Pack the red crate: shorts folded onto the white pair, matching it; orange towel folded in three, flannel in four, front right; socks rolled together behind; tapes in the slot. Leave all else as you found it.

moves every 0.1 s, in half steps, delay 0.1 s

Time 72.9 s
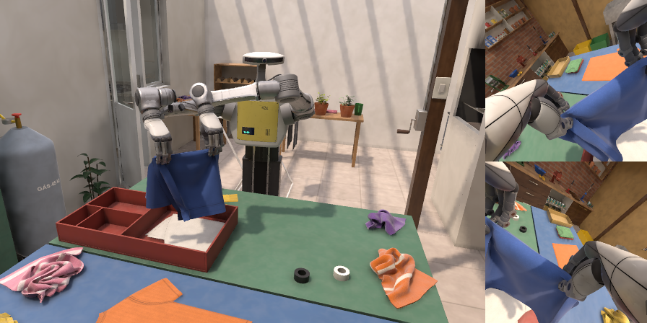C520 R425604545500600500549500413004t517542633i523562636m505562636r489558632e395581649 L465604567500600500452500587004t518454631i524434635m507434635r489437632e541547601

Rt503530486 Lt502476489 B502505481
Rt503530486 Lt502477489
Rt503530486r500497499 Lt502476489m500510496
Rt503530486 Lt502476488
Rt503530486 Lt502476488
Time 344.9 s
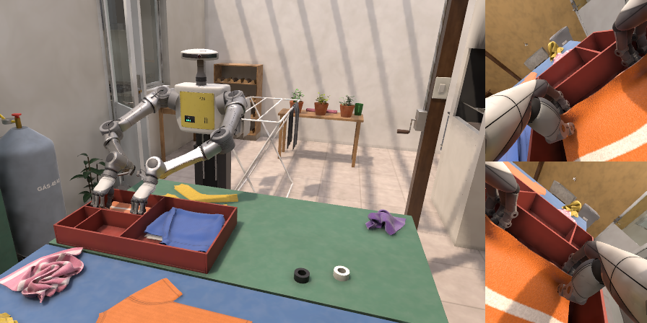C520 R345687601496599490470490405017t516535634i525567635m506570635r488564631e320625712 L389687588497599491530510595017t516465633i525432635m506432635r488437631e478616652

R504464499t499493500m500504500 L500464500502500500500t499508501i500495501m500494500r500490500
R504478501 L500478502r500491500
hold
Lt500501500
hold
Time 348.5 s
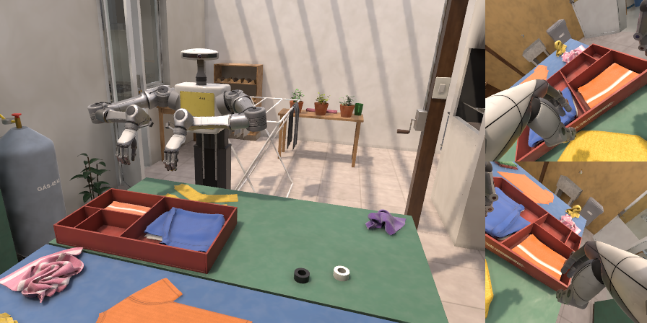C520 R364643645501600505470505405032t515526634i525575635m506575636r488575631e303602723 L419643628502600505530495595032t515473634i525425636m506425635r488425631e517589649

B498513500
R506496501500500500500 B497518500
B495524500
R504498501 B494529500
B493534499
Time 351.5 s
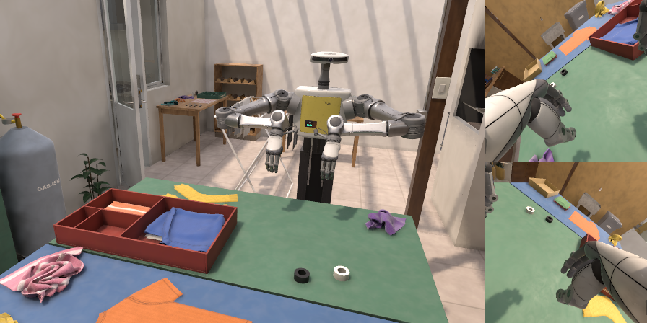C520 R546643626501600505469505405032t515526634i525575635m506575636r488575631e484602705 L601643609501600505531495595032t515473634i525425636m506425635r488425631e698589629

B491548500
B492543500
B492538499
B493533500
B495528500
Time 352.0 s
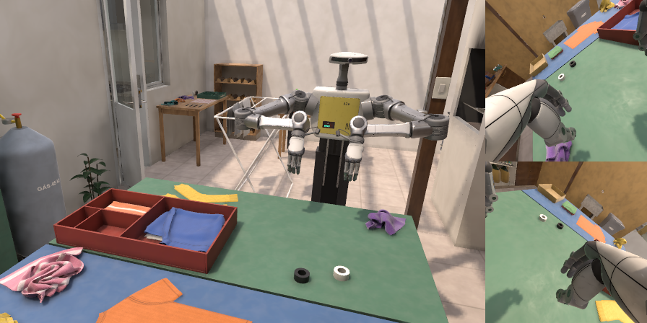C520 R568643624501600505469505405032t515526634i525575635m506575636r488575631e507602703 L623643606501600505531495595032t515473634i525425636m506425635r488425631e720589626

B496523500
B496518500
B497512500
B499507500
hold
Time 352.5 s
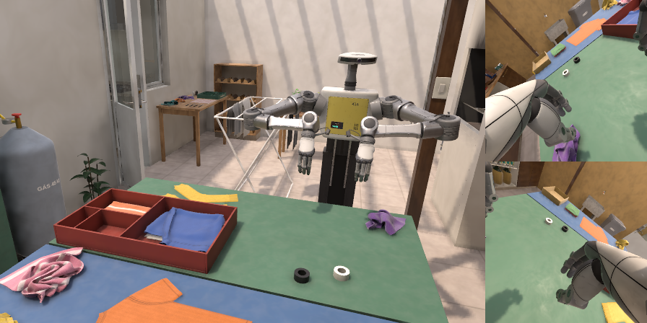C520 R577643623501600505469505405032t515526634i525575635m506575636r488575631e515602702 L632643605501600505531495595032t515473634i525425636m506425635r488425631e729589625

hold
hold
hold
hold
hold
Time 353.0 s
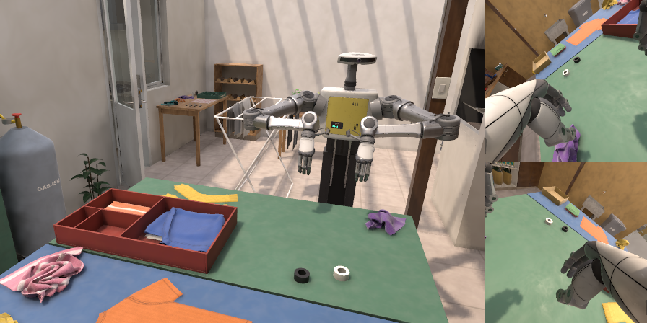C520 R577643623501600505469505405032t515526634i525575635m506575636r488575631e515602702 L632643605501600505531495595032t515473634i525425636m506425635r488425631e729589625

hold
hold
L511504502500502500500
L523510503498504500500
L539518502498504500500
L551524499498506500500
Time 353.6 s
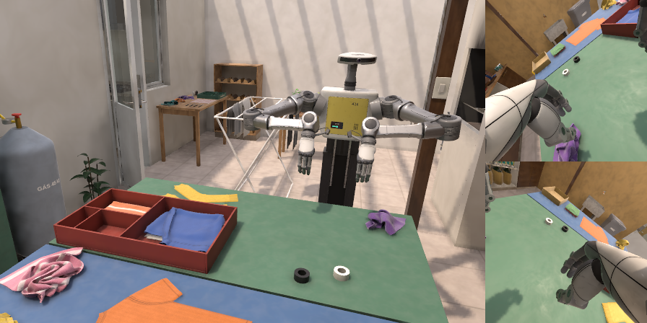C520 R577643623501600505469505405032t515526634i525575635m506575636r488575631e515602702 L635645605502600504533496594032t515473634i525425636m506425635r488425631e734590626

L561532499497508503500
L567536500497508503500
L572538501496508501500
L574536501496510501500e573506537
L574538501497510503500e570502540
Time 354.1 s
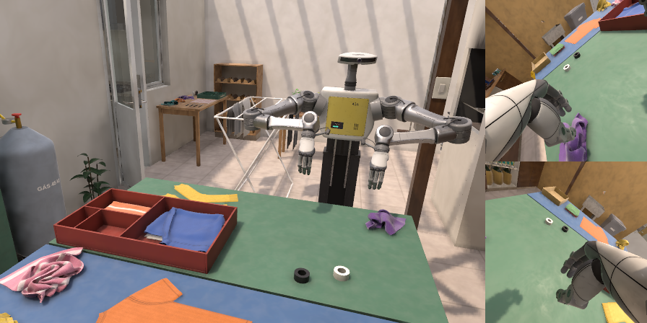C520 R577643623501600505469505405032t515526634i525575635m506575636r488575631e515602702 L652654604501600501540499592032t515473634i525425636m506425635r488425631e753594635

L574538501498508502500
L572538501498510502500
L571536499497510503500
L571538499496508501500
L572538501496508501500
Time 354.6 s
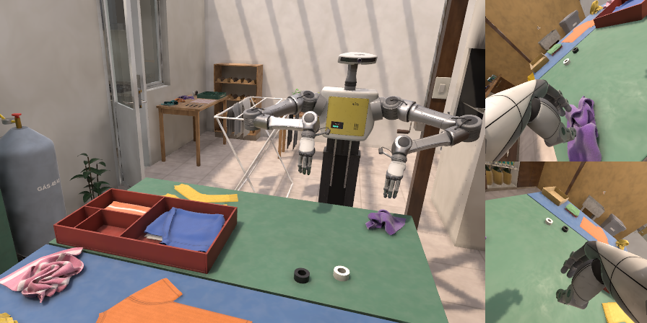C520 R577643623501600505469505405032t515526634i525575635m506575636r488575631e515602702 L671665604499600498548503588032t515473634i525425636m506425635r488425631e771595648

L564532501497508503500
L553526501498506502500
L539520500498506500500
L527514500
L515508501
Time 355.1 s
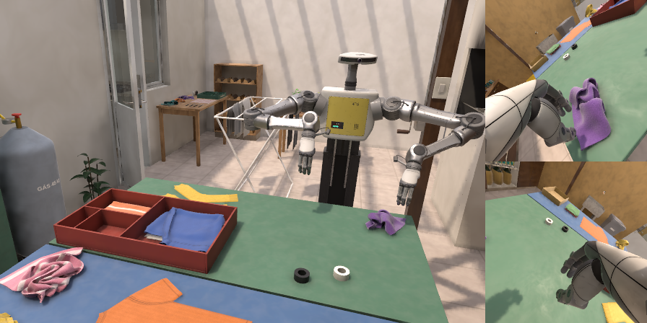C520 R577643623501600505469505405032t515526634i525575635m506575636r488575631e515602702 L686672603497600496554505584032t515473634i525425636m506425635r488425631e780594657

hold
hold
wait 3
L497498503
hold
hold
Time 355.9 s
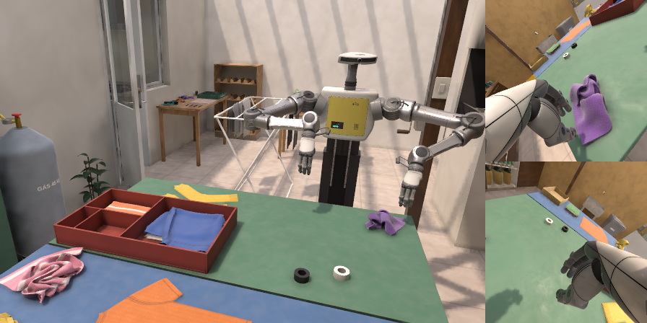C520 R577643623501600505469505405032t515526634i525575635m506575636r488575631e515602702 L687673603497600495553505584032t515473634i525425636m506425635r488425631e780594657

hold
L501504504
L501510504
L501518504500502502500
L501524504e495514497
L503534503e493520495
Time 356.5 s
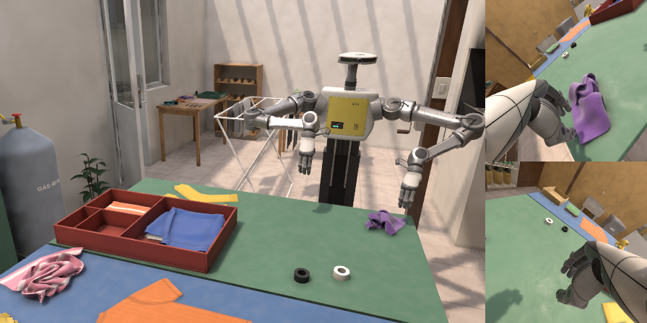C520 R577643623501600505469505405032t515526634i525575635m506575636r488575631e515602702 L687676604497600496554505584032t515473634i525425636m506425635r488425631e780596657

L503538503
L503540505500502500500
L505540503
L503536505
L501528504
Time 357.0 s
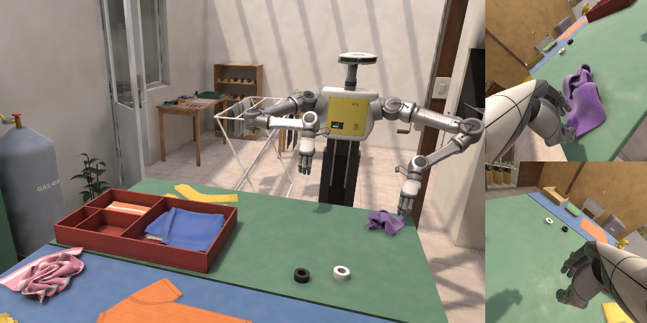C520 R577643623501600505469505405032t515526634i525575635m506575636r488575631e515602702 L688687604497600496555505583032t515473634i525425636m506425635r488425631e779604658

L501520504
L501516504500502500500
hold
hold
hold
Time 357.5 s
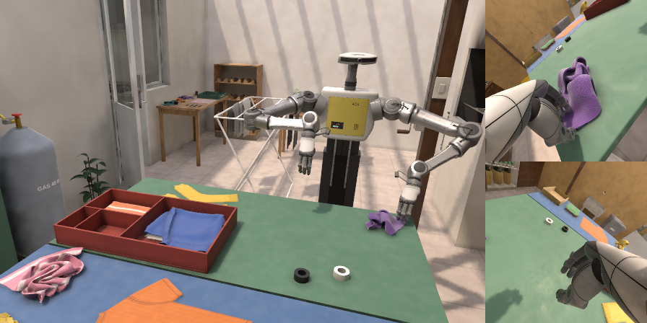C520 R577643623501600505469505405032t515526634i525575635m506575636r488575631e515602702 L688692605497600496556505583032t515473634i525425636m506425635r488425631e779606658

hold
L500498502
L500500502
L500502502
L498504502
L500504500
L500502500
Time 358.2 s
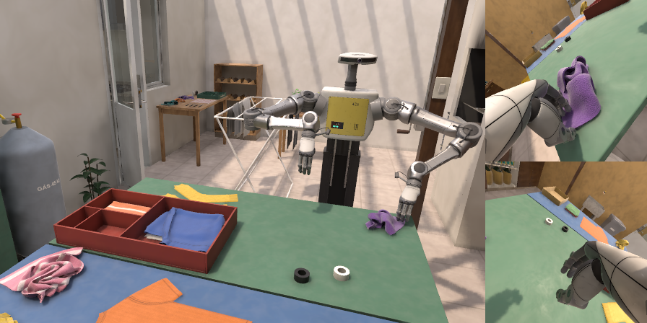C520 R577643623501600505469505405032t515526634i525575635m506575636r488575631e515602702 L688693604497600496556505583032t515473634i525425636m506425635r488425631e779607658

L500502502
L498504502
L498504502498498500500
L500504502
L501504504
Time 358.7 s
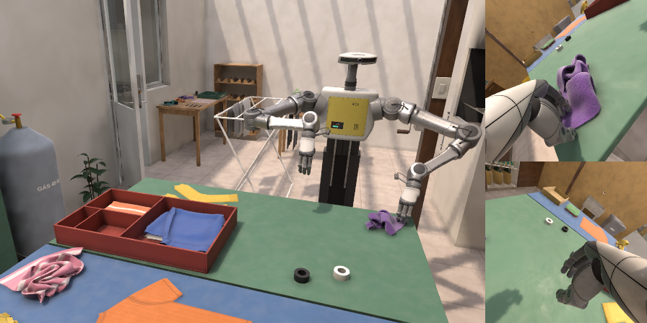C520 R577643623501600505469505405032t515526634i525575635m506575636r488575631e515602702 L688694604496600495555506583032t515473634i525425636m506425635r488425631e779609658

L500504502500500498500i500501499
L500506502
L500498502500500500500
hold
hold
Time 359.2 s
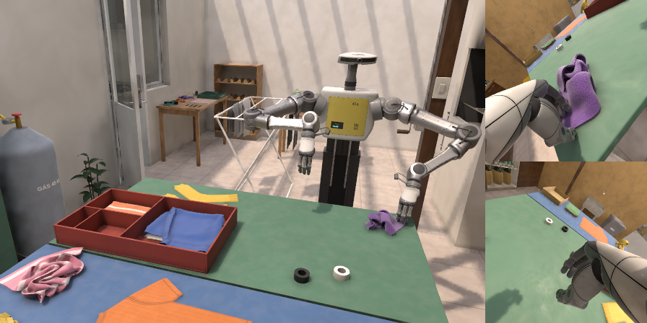C520 R577643623501600505469505405032t515526634i525575635m506575636r488575631e515602702 L688694604497600495555506583032t515473634i525426635m506425635r488425631e779609658

hold
Li500500501
hold
hold
L498500502i500499500
L498502502
L500502502
hold
hold
Lm501501501
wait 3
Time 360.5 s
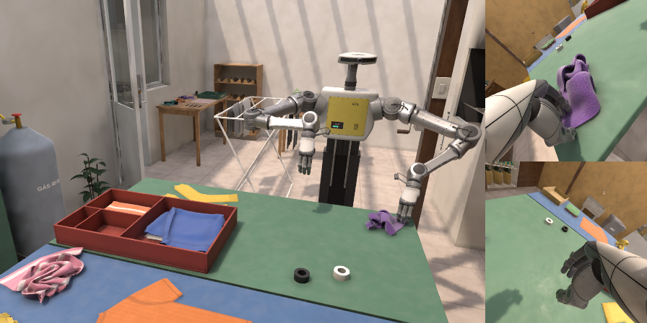C520 R577643623501600505469505405032t515526634i525575635m506575636r488575631e515602702 L688694604497600495555506583031t515473634i525425636m507426636r488425631e779609659

L498504502t500497500i500504500m499505500r500503500
Lt501495500i500505500m499506500r500505500
L500502502i500506500m500506500
Lt501495500i500506500m500506500r500505500
Lt501496500i500506500m500506500r500505500
Lt501496500i500506500m500506500r500505500
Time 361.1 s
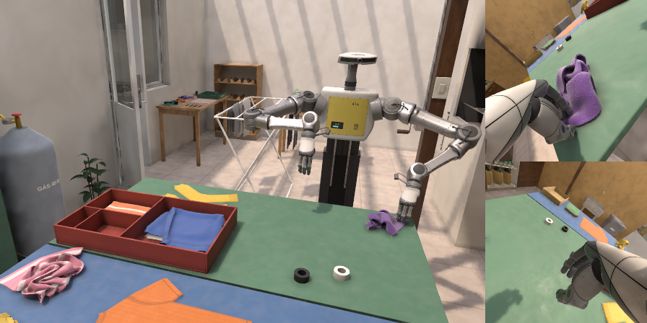C520 R577643623501600505469505405032t515526634i525575635m506575636r488575631e515602702 L688694604497600495555506583017t516467634i525434636m507435636r488432631e779609658

L501504504t501496500i500506500m500506500r500505500
Lt501496500i500506500m500505500r500505500
L501502504t501496500i500507499m500505500r500505500
Lt501496500i500507499m500505500r500505500
Lt501495500i500506500m500505500r500505500
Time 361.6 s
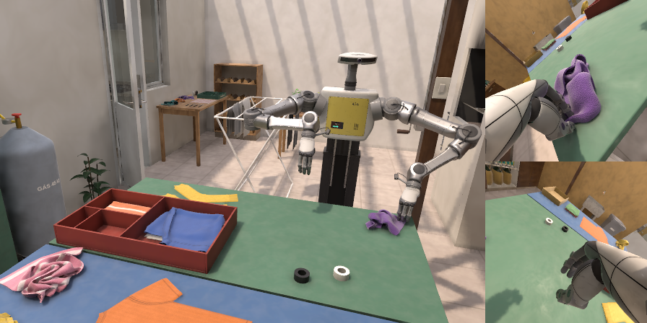C520 R577643623501600505469505405032t515526634i525575635m506575636r488575631e515602702 L688694604497600495555506583003t516462635i525443636m507443636r488440631e779609659

Lt501495500i500505500m500506500r500505500
Li499505499m500501500r500505500
Lt502484495i497509497m499505497r500505500
Lt504470488i496515493m499509495r500504500
Lt505462482i494521490m499513494
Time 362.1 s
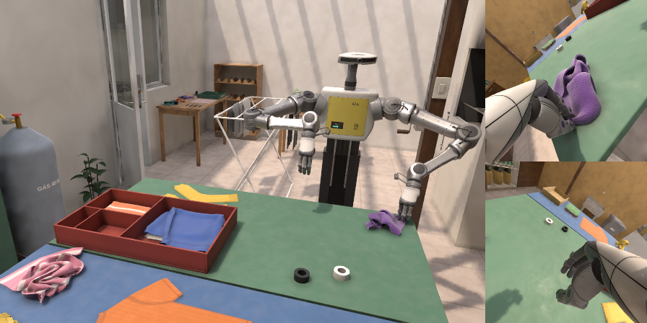C520 R577643623501600505469505405032t515526634i525575635m506575636r488575631e515602702 L688694604497600495555506583000t517461635i526446636m506445636r488448632e779609659

Lt505463482
Lt505463482i492518491
Lt505463483
Lt505463483i493519491
Lt505463483
Lt505463483m498513494
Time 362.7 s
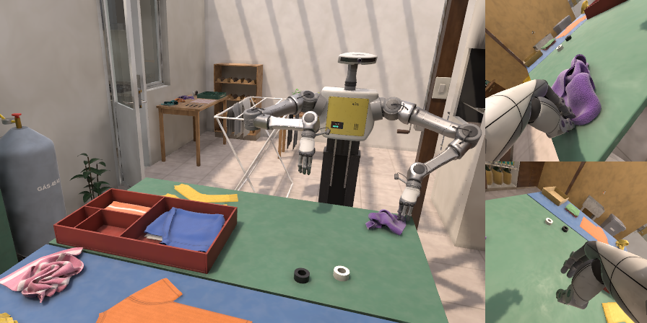C520 R577643623501600505469505405032t515526634i525575635m506575636r488575631e515602702 L688694604497600495555506583000t517461635i526447635m507446636r488449632e779609659

Lt505462483
L500498502t505462482
L498494502t505462482
L498490502502500500500t505462482
L497482503502498498500t505462482
L497474503t505462482
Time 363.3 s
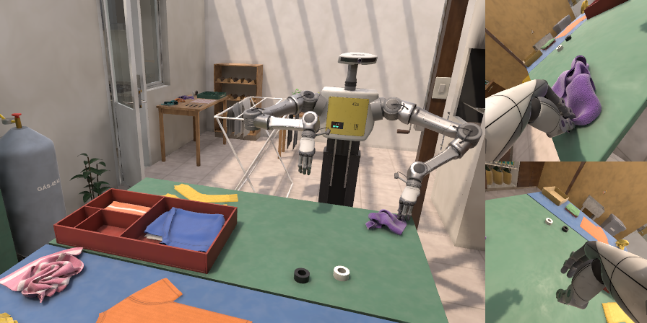C520 R577643623501600505469505405032t515526634i525575635m506575636r488575631e515602702 L688692604497600496554505584000t517460635i526447635m506446636r488449632e779607658

L496468501502498500500t505462482
L496466501502498500500t505462482
L496470501502498498500t505462482
L497476503t505462482
L497484503502498500500t505462482
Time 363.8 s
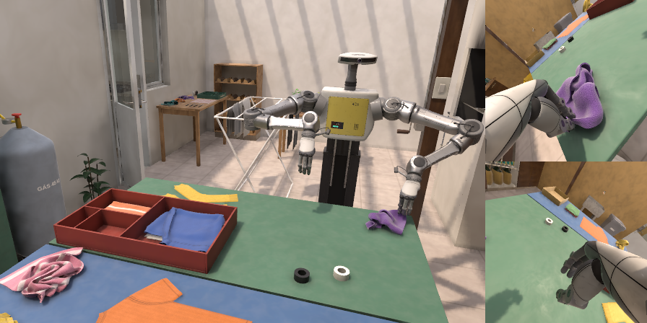C520 R577643623501600505469505405032t515526634i525575635m506575636r488575631e515602702 L687685604499600497553503585000t517460635i526447635m506446636r488449632e779602657

L498488502t505462482
Lt505462482
Lt505462482
Lt505462482
Lt505462482
L496492499t505462482
L491480496500498500500t505462482
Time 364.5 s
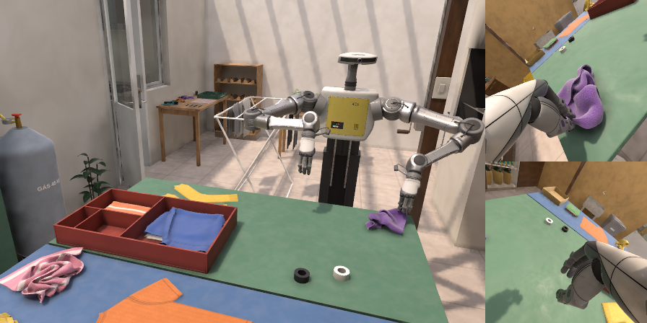C520 R577643623501600505469505405032t515526634i525575635m506575636r488575631e515602702 L687683604498600498552503585000t517460635i526447635m506446636r488449632e779601656

L487466495500496498500t505462482
L479452490500494498500t505462482
L473440487500494500500t505462482
L468428484502494500500t505462482e475466471
L465422481502492498500t505462482e470460465
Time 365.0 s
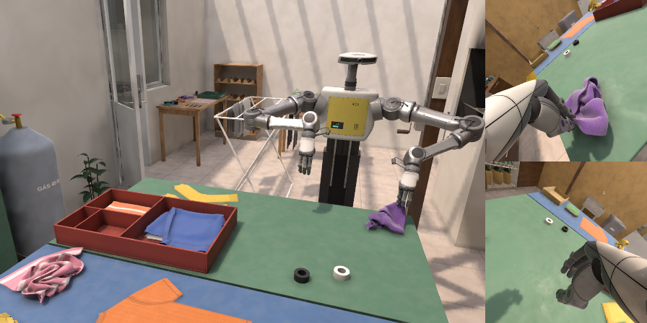C520 R577643623501600505469505405032t515526634i525575635m506575636r488575631e515602702 L681670601499600498548502588000t517460635i526447635m506446636r488449632e775595652

L461422482502492498500t505462482e466464464
L459424482502492498500t505462482e464466465
L458422484502494498500t505462482
L456424485502494500500t505462482
L455424483502494500500t505462482
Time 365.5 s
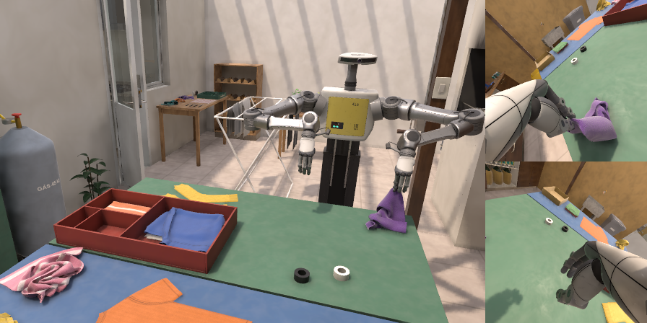C520 R577643623501600505469505405032t515526634i525575635m506575636r488575631e515602702 L671650595500600500542500591000t517460635i527447635m506446636r488449632e767586643

L455424483502494498500t505462482
L453426483500494498500t505462482
L452426486500494500500t505462482
L452428486502494500500t505462482e447464471
L450428486t505462482
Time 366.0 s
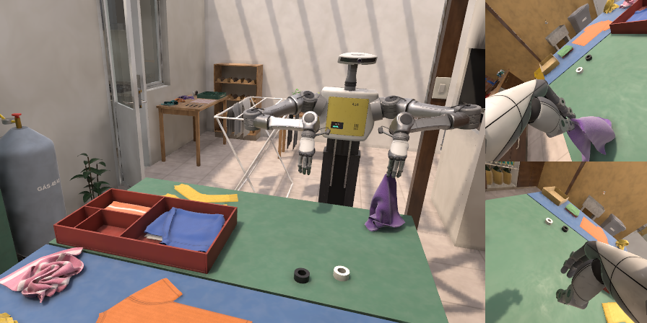C520 R577643623501600505469505405032t515526634i525575635m506575636r488575631e515602702 L658631590501600502537498593000t517460635i527447635m506446636r488449632e755577635

L450428484500496498500t505462482
L448428487500494500500t505462482
L446430487502494500500t505462482
L446430487502496500500t505462482
L444430487500496500500t505462482
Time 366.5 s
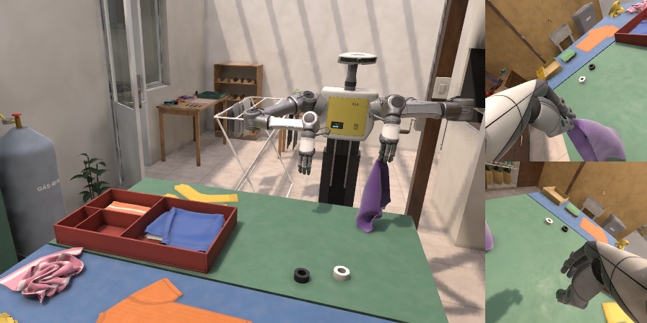C520 R577643623501600505469505405032t515526634i525575635m506575636r488575631e515602702 L644612586502600504533496594000t517460635i527447635m506446636r488449632e739568629

L447436489500496500500t505462482
L453446492t505462482e441466490
L462456494500498500500t505462482e452472494
L472466496500498500500t505462482e462488494
L485478499t505462482e474496495
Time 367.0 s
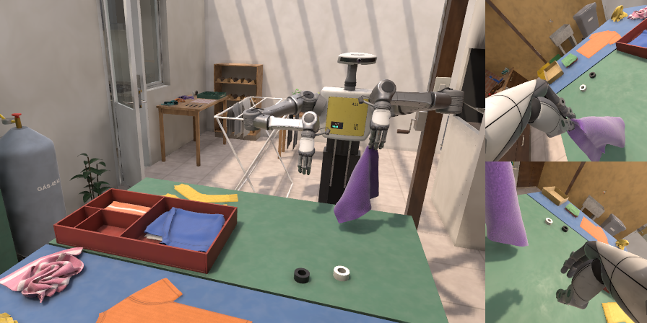C520 R577643623501600505469505405032t515526634i525575635m506575636r488575631e515602702 L632599583502600505530495595000t517460635i527447635m506446636r488449632e726561627

L494490501t505462482
Lt505462482
Lt505462482
Lt505462482
Lt505462482
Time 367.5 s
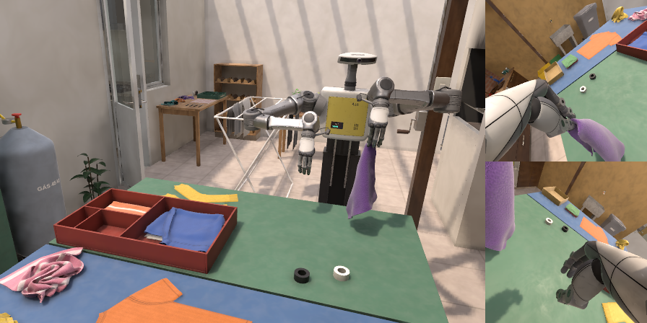C520 R577643623501600505469505405032t515526634i525575635m506575636r488575631e515602702 L631598583502600505530495595000t517460635i527447635m506446636r488449632e725560627

Lt505462482
L505498503t505462482
Lt505462482
Lt505462482
Lt505462482
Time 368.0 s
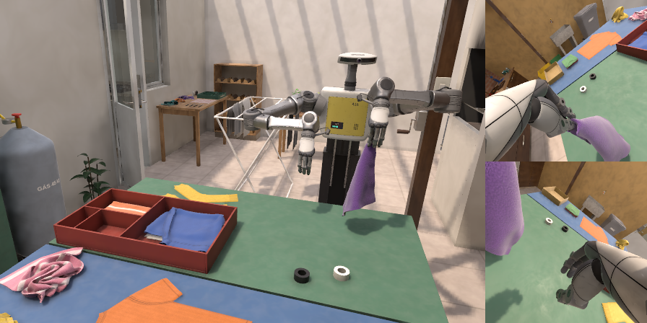C520 R577643623501600505469505405032t515526634i525575635m506575636r488575631e515602702 L632598583502600505530495595000t517460635i527447635m506446636r488449632e725560627

Lt505462482
Lt505462482
Lt505462482
Lt505462482
Lt505462482
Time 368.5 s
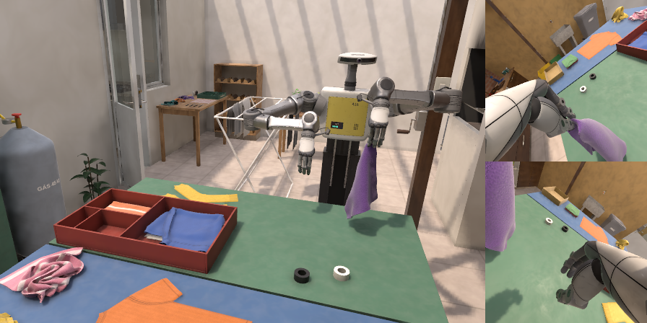C520 R577643623501600505469505405032t515526634i525575635m506575636r488575631e515602702 L632598583502600505530495595000t517460635i527447635m506446636r488449632e725560627

Lt505462482
Lt505462482
Rr500501500 Lt505462482
R501498504497502497500 L500496500500498500500t505462482
R503498503496502493500 L496494499498494500500t505462482
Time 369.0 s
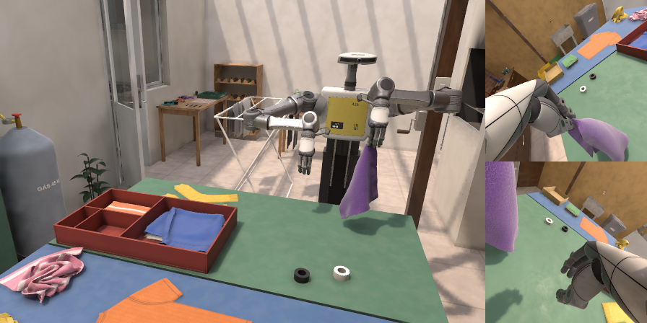C520 R577643623502600504469505405032t515526634i525575635m506575636r488576631e515602702 L631598583502600505530495595000t517460635i527447635m506446636r488449632e725560627

R501498506495504487500 L493492497498492500500t505462482
R501498506492506483500t500499500i500501500m500501499r500501500 L491490496498490500500t505462482
R504498507490506480500 L487488495498490500500t505462482
R506498507487508478500t500498500i500502500m500502499r500501500 L485486495496488501500t505462482
R506500507487508478500m500501500 L486484493496486501500t505462482
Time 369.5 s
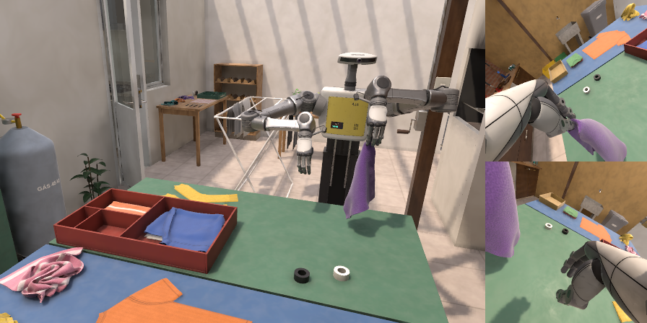C520 R578643623518598496464503407035t514525634i525576635m506576635r488577631e512607709 L628596581501600503521497598000t517460635i527447635m506446636r488449632e720559626

R508500507489508478500m500501500r500501500 L486486493496486501500t505462482
R509500504489508476500 L488488492496484501500t505462482
R511500502487510476500t500499500i500501500m500501500r500502500 L488488492498484500500t505462482m499513493
R511500502487510478500 L488488492498486500500t505462482
R511500502487510478500t500499500i500501500m500501500 L488488492498486500500t505462482
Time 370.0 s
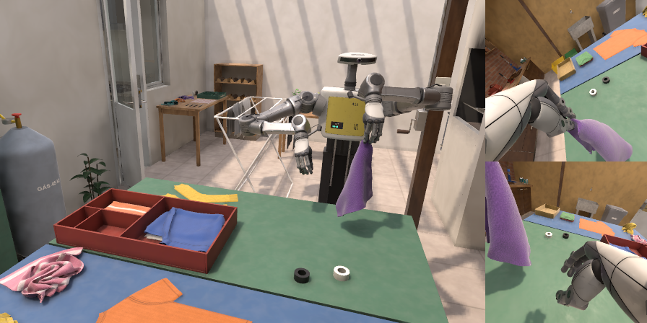C520 R581643623537591483457501410037t514524634i525578635m506578635r488579632e511615717 L624593578500600501507499600000t517460635i527447635m506446636r488449632e713557626

R513502503487510478500 L490488490498484500500t505462482
R513500501487510478500t500499500i500501500m500501500e503536524 L490488490498484500500t505462482
R513500501487510478500 L488488490498484498500t505462482
R512502499487510478500t500499500i500501500m500501500r501501500 L490490490500484498500t505462482
R514502499487510478500 L490490490500484500500t505462482
